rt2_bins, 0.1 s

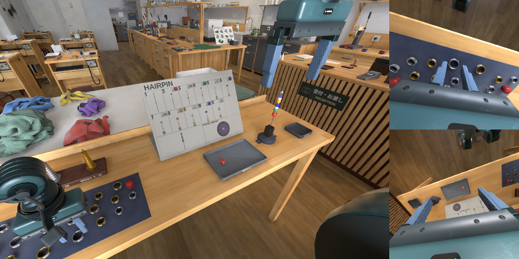R 348 -332 371, 0 0 -100, 0 100 0, 110. L 388 186 31, 0 1 -100, -15 99 1, 34. Base. Camera 111 -31 476, 76 -29 -59, -36 -93 0

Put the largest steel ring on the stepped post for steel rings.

0 128 128 128 128 128 128 0 128 128 125 128 128 128 177 128 128 128
